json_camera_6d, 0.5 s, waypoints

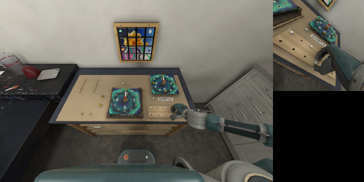R 263 160 635, -1 59 81, -1 -81 59, 23, tips 15 28 124, 24 66 125, 6 66 125, -10 40 66, -22 39 60. Base. Head 0 54. Camera 1454, 0 -59 -81
{"arm": {"position": [0.263, 0.160, 0.635], "rotation": [-1.000, 0.004, -0.011, -0.010, -0.806, 0.592], "gripper": 0.023, "thumb": [0.015, 0.028, 0.124], "index": [0.024, 0.066, 0.125], "middle": [0.006, 0.066, 0.125], "ring": [-0.010, 0.040, 0.066], "little": [-0.022, 0.039, 0.060]}, "base": [0.000, 0.000, 0.000], "head": [-0.001, 0.941]}

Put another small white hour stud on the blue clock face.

{"arm": {"position": [0.263, 0.165, 0.643], "rotation": [-1.000, 0.003, -0.011, -0.009, -0.806, 0.592], "gripper": 0.015, "thumb": [0.015, 0.032, 0.124], "index": [0.024, 0.063, 0.125], "middle": [0.006, 0.063, 0.125], "ring": [-0.010, 0.040, 0.066], "little": [-0.022, 0.039, 0.059]}, "base": [0.000, 0.001, 0.001], "head": [0.000, 0.941]}
